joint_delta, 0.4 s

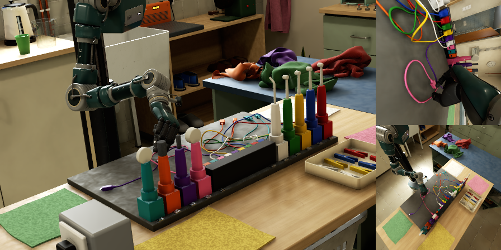R joints -8 15 13 113 -23 -75 5, 407 -432 49, -19 -54 -82, 92 -38 4, 6, tips 15 32 125, 16 62 126, 7 44 74, -10 40 66, -22 39 59. Torso joints 784. Base. Camera 1215 -1863 710, -42 84 -34, 91 41 -8

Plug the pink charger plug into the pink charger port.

R525506497463501513502506t500496500i499504500m500500500r500500500l500500499 B500500500
